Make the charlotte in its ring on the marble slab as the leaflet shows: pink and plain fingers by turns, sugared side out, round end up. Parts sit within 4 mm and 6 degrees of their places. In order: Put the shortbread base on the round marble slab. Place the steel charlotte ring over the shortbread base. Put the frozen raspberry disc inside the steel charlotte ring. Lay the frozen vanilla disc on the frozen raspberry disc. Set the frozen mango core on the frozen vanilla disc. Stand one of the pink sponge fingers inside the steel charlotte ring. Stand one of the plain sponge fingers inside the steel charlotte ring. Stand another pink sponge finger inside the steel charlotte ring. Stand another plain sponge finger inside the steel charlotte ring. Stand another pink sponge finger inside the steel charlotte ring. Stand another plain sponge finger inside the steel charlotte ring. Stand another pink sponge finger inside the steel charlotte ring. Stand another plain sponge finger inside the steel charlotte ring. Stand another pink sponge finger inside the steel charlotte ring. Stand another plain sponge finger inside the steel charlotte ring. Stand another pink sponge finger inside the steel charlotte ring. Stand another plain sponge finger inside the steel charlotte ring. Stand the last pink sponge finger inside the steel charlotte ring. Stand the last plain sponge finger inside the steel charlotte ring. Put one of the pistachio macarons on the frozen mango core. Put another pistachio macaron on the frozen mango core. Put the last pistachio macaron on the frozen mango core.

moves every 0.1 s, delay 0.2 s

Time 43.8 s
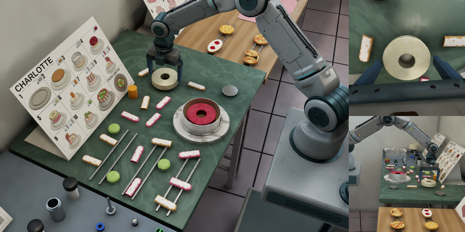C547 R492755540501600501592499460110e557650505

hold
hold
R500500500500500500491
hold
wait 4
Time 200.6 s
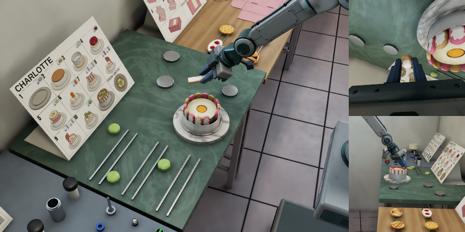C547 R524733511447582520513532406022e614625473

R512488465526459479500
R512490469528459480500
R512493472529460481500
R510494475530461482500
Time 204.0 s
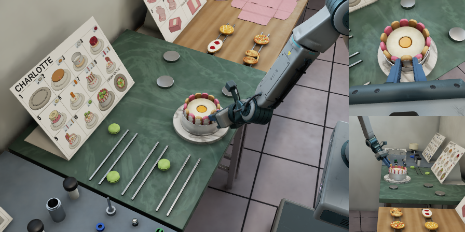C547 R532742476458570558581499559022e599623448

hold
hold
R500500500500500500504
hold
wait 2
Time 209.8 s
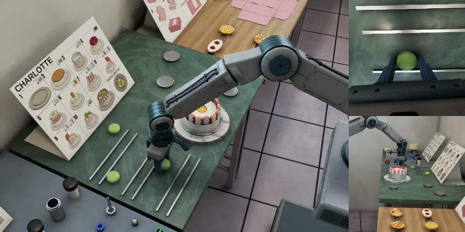C547 R489763442500600501460501408047e565660450

hold
hold
hold
R500500500500500500509
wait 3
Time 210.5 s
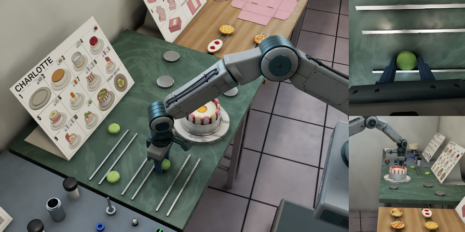C547 R489763442500600501460501408048e565660450

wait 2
R500493500e502498504
R500487500
R501483500
R501484500
R501489500
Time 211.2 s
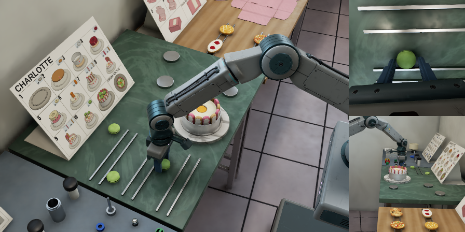C547 R489761442500600501460501408048e565659451

R500495500
hold
hold
hold
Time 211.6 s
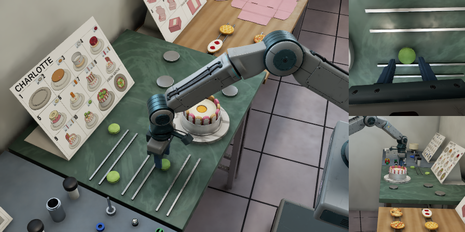C547 R489756442500600501460501408048e567657450

R500506500
R500512500
R500514500
R500512500
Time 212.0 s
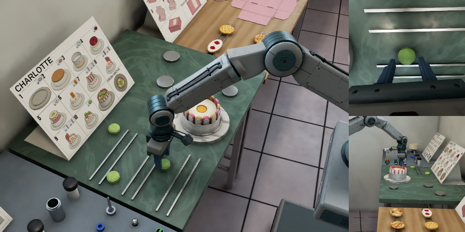C547 R489758442500600501460501408048e566657450

R501509500
R500508500
R500504501
hold
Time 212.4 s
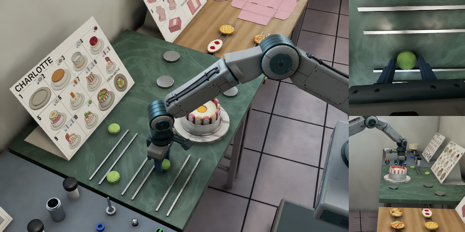C547 R489762442500600501460501408048e565660450

hold
R500500500500500500490
hold
hold
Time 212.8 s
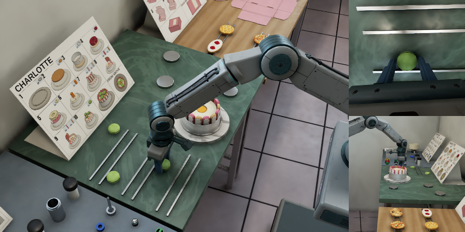C547 R489763442500600501460501408045e565660450

R500500500
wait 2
R500492500
R501483501
R507473507
R514469515500501500500
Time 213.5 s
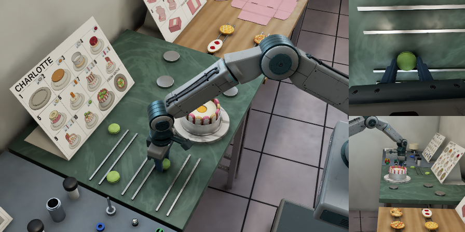C547 R489761442500600501460501408038e565660450

R523464527
R531464536500502499500
R538465544500502499500
R542468548500502500500
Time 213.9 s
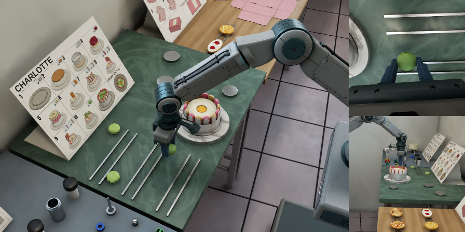C547 R496749450500600501459501409038e572650453

R545472551500502500500
R546477552500503499500e541473521
R543486550500503499500
R538495544
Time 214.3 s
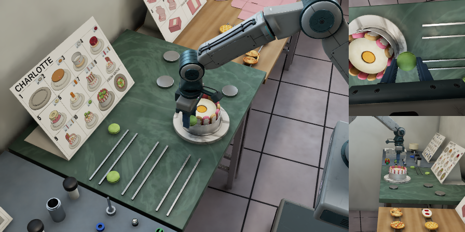C547 R514736469500600501456501410038e588636461

R527506531500501500500
R516512518
R506511507
R502505502
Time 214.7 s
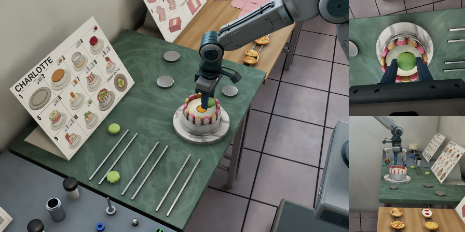C547 R528735484500600500454500411038e600629467

hold
R500500500
hold
hold
hold
